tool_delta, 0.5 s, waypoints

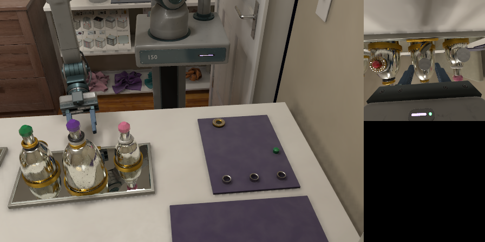R -293 679 780, 24 39 -89, 97 0 26, 55. Base. Camera 769, 0 63 77, 100 0 0

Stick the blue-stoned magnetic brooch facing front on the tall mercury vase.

R474492486484556489500 B500500500
